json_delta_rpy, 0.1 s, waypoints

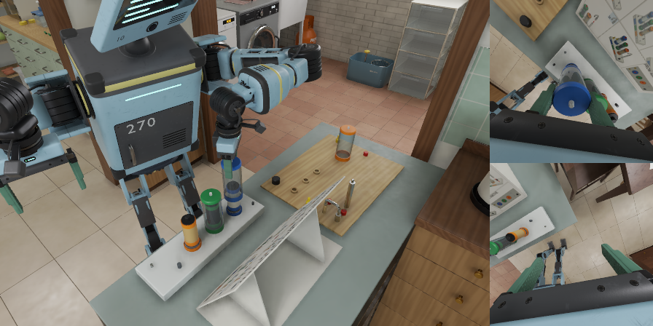R 392 -331 1184, 0 0 -100, 0 -100 0, 110. L 380 107 1038, 0 0 -100, 72 -69 0, 59. Base. Camera 1023 -263 1650, -65 42 -63, 56 83 -2

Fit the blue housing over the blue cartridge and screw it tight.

{"right": {"position": {"x": -0.1, "y": -0.1, "z": -0.1}, "rotation": {"roll": 0.0, "pitch": 0.1, "yaw": -0.2}}, "left": {"position": {"x": -0.5, "y": -0.2, "z": -54.8}, "rotation": {"roll": -0.1, "pitch": 0.1, "yaw": -0.4}, "grip": 0.43}, "base": {"forward": -0.1, "left": 0.0, "turn_left": 0.0}}
